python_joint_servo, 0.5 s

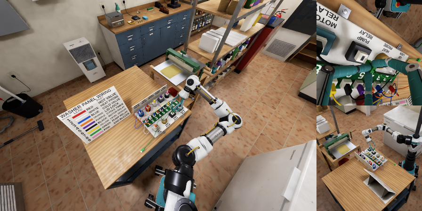R joints 105 134 -76 109 127 -100 -76, 206 -590 92, 28 48 -83, 42 72 56, 6, tips 0 -3 197, 13 4 198, -10 4 198. Torso joints 195. Base. Head -71 56. Camera 177 -79 902, 18 -53 -83, -95 -32 0
arm.servo_j([1.840, 2.331, -1.333, 1.911, 2.219, -1.743, -1.326])
arm.gripper.move(0.006)
arm.move_thumb(0.000, -0.003, 0.197)
arm.move_index(0.013, 0.004, 0.198)
arm.move_middle(-0.010, 0.004, 0.198)
torso.move(0.195)
base.move(0.000, 0.000, 0.000)
head.move(-1.246, 0.975)

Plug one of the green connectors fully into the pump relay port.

arm.servo_j([1.863, 2.329, -1.376, 1.875, 2.231, -1.732, -1.366])
arm.gripper.move(0.002)
arm.move_thumb(0.000, 0.007, 0.193)
arm.move_index(-0.006, -0.003, 0.191)
arm.move_middle(0.008, -0.004, 0.191)
